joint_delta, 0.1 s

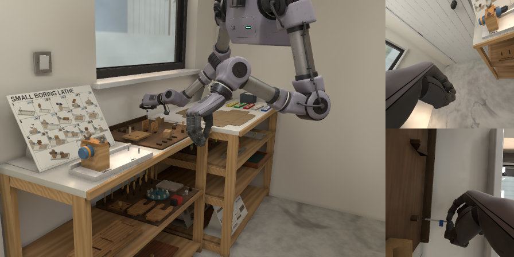R joints -25 44 58 -78 -33 93, 277 -738 96, -1 -85 -53, 97 -14 22, 0, tips 15 39 109, 21 51 110, 5 43 64, -12 41 57, -27 39 52. L joints -20 10 135 0 -80 0, 345 322 213, -3 16 -99, -100 5 4, 0, tips 15 -41 124, 21 -51 125, 5 -50 125, -11 -51 122, -29 -52 109. Torso joints 787. Base. Camera 689 1207 493, -33 -91 -25, -94 33 4

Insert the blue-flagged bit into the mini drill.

R489486587649498359500t501504498i500497498m500501502r500501502l500500500 Lt500497498i500503499m500501500r500500500l500500500 B500500500
